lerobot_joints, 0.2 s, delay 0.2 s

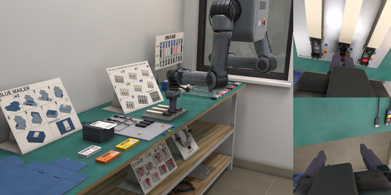R joints -29 -10 16 125 -10 -95 -9, 250 -300 911, 0 0 -100, 0 -100 0, 94. L joints -2 0 -31 90 13 -89 17, 373 63 841, 0 0 -100, -1 -100 0, 13. Torso joints 587. Base. Camera -551 2058 1476, 47 -85 -25, -87 -49 1
{"right_j1.pos": -28.9, "right_j2.pos": -10.3, "right_j3.pos": 16.3, "right_j4.pos": 125.2, "right_j5.pos": -10.2, "right_j6.pos": -94.8, "right_j7.pos": -9.1, "right_grip.pos": 100, "left_j1.pos": -1.8, "left_j2.pos": 0.5, "left_j3.pos": -30.9, "left_j4.pos": 90.4, "left_j5.pos": 12.8, "left_j6.pos": -88.5, "left_j7.pos": 17.3, "left_grip.pos": 14, "t1.pos": 586.6, "forward.pos": 0.0, "left.pos": 0.0, "turn_left.pos": 0.0}

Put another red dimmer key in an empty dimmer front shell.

{"right_j1.pos": -28.9, "right_j2.pos": -10.3, "right_j3.pos": 16.4, "right_j4.pos": 125.2, "right_j5.pos": -10.2, "right_j6.pos": -94.8, "right_j7.pos": -9.1, "right_grip.pos": 100, "left_j1.pos": -1.8, "left_j2.pos": 0.3, "left_j3.pos": -30.7, "left_j4.pos": 89.7, "left_j5.pos": 12.7, "left_j6.pos": -87.9, "left_j7.pos": 17.2, "left_grip.pos": 30, "t1.pos": 586.5, "forward.pos": 0.0, "left.pos": 0.0, "turn_left.pos": 0.0}
